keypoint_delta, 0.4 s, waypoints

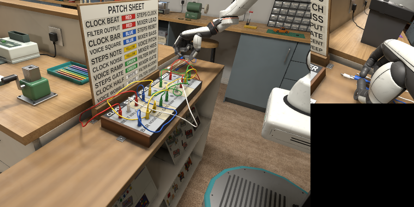R 156 344 1037, -30 92 -23, -85 -15 51, 0, tips 25 52 154, 27 77 157, 9 63 93, -14 59 83, -31 58 76. Base. Camera 421, 3 51 86, 100 -6 0

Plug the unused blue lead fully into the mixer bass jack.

R511438473492507556485497557t501508497i501494497m500501496r500502496l500501497 B500500500
